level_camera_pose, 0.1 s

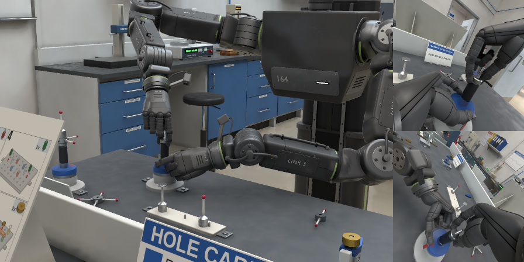R -75 303 1137, 0 100 0, 11 0 -99, 1, tips 3 29 105, 22 48 106, 6 38 60, -8 34 54, -18 34 48. L -67 361 1135, -64 41 65, 71 2 70, 23, tips 18 -16 105, 17 -64 105, 5 -38 53, -8 -36 48, -18 -35 43. Base. Camera 416, 0 24 97, 100 -1 0
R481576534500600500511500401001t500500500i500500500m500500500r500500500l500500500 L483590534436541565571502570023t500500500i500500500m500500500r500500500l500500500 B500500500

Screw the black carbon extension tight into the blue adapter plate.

R481576534500600500511500401000t511508498i495490496 L483593534437542565572500570007t495493499i496507499m500500501
